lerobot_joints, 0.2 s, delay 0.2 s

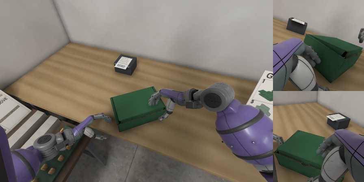R joints 50 31 -40 111 61 -66 19, 426 7 137, -28 39 -88, 79 61 2, 60, tips 15 10 124, 21 84 126, 4 84 126, -13 85 122. L joints -10 42 -3 103 137 -25 -49, 346 204 35, 21 -84 -51, -97 -13 -19, 60, tips 15 -9 124, 21 -84 125, 4 -85 125, -13 -85 122. Torso joints 466. Base. Camera 145 19 571, 63 16 -76, 24 -97 0
{"right_j1.pos": 49.8, "right_j2.pos": 30.8, "right_j3.pos": -39.7, "right_j4.pos": 110.9, "right_j5.pos": 61.0, "right_j6.pos": -66.3, "right_j7.pos": 18.9, "right_grip.pos": 62, "right_thumb_x.pos": 15.3, "right_thumb_y.pos": 9.6, "right_thumb_z.pos": 124.2, "right_index_x.pos": 21.0, "right_index_y.pos": 84.2, "right_index_z.pos": 125.5, "right_middle_x.pos": 4.5, "right_middle_y.pos": 84.4, "right_middle_z.pos": 125.6, "right_ring_x.pos": -12.8, "right_ring_y.pos": 84.8, "right_ring_z.pos": 121.5, "left_j1.pos": -10.4, "left_j2.pos": 41.6, "left_j3.pos": -3.5, "left_j4.pos": 103.3, "left_j5.pos": 136.8, "left_j6.pos": -24.8, "left_j7.pos": -48.8, "left_grip.pos": 62, "left_thumb_x.pos": 14.9, "left_thumb_y.pos": -9.4, "left_thumb_z.pos": 124.1, "left_index_x.pos": 20.9, "left_index_y.pos": -84.0, "left_index_z.pos": 125.2, "left_middle_x.pos": 3.9, "left_middle_y.pos": -84.5, "left_middle_z.pos": 125.4, "left_ring_x.pos": -12.8, "left_ring_y.pos": -84.9, "left_ring_z.pos": 121.6, "t1.pos": 466.5, "forward.pos": 0.0, "left.pos": 0.0, "turn_left.pos": 0.0}

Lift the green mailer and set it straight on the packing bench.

{"right_j1.pos": 53.3, "right_j2.pos": 31.2, "right_j3.pos": -34.4, "right_j4.pos": 93.3, "right_j5.pos": 76.6, "right_j6.pos": -64.8, "right_j7.pos": 4.4, "right_grip.pos": 62, "right_thumb_x.pos": 15.4, "right_thumb_y.pos": 10.3, "right_thumb_z.pos": 124.9, "right_index_x.pos": 20.9, "right_index_y.pos": 83.8, "right_index_z.pos": 125.5, "right_middle_x.pos": 4.4, "right_middle_y.pos": 84.4, "right_middle_z.pos": 125.6, "right_ring_x.pos": -13.2, "right_ring_y.pos": 85.2, "right_ring_z.pos": 121.9, "left_j1.pos": -10.5, "left_j2.pos": 41.6, "left_j3.pos": -3.4, "left_j4.pos": 103.2, "left_j5.pos": 136.8, "left_j6.pos": -24.9, "left_j7.pos": -48.8, "left_grip.pos": 63, "left_thumb_x.pos": 15.0, "left_thumb_y.pos": -9.5, "left_thumb_z.pos": 124.9, "left_index_x.pos": 20.9, "left_index_y.pos": -84.3, "left_index_z.pos": 124.5, "left_middle_x.pos": 3.9, "left_middle_y.pos": -85.2, "left_middle_z.pos": 125.4, "left_ring_x.pos": -12.9, "left_ring_y.pos": -84.7, "left_ring_z.pos": 121.6, "t1.pos": 466.4, "forward.pos": 0.1, "left.pos": 0.2, "turn_left.pos": 0.0}
